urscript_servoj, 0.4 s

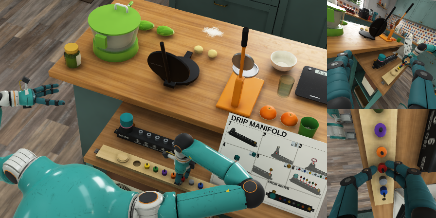R joints 104 90 -64 137 -86 84 -107, 401 -236 834, 10 1 -99, 99 0 10, 18, tips 0 -19 145, 12 17 146, -12 17 146. L joints 33 49 59 133 -72 80 -81, 406 301 1054, 65 -75 -14, -68 -65 33, 126, tips 0 75 145, 12 -74 147, -12 -74 147. Torso joints 334. Base. Camera -696 -578 2365, 66 26 -71, 40 -92 3
servoj([1.8076, 1.5786, -1.1231, 2.3929, -1.5079, 1.4677, -1.8751]) # right
rq_move(218) # right
set_thumb([0.000, -0.019, 0.145]) # right
set_index([0.012, 0.017, 0.146]) # right
set_middle([-0.012, 0.017, 0.146]) # right
servoj([0.5820, 0.8470, 1.0293, 2.3243, -1.2501, 1.3978, -1.4167]) # left
rq_move(0) # left
set_thumb([0.000, 0.075, 0.145]) # left
set_index([0.012, -0.074, 0.147]) # left
set_middle([-0.012, -0.074, 0.147]) # left
set_torso([0.334])
set_base([0.000, 0.000, 0.0000])

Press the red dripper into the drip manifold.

servoj([1.8074, 1.5783, -1.1228, 2.3916, -1.5092, 1.4672, -1.8756]) # right
rq_move(231) # right
set_thumb([0.000, -0.018, 0.145]) # right
set_index([0.012, 0.014, 0.147]) # right
set_middle([-0.012, 0.014, 0.147]) # right
servoj([0.5825, 0.8473, 1.0283, 2.3240, -1.2507, 1.3973, -1.4165]) # left
set_base([0.000, 0.000, 0.0001])
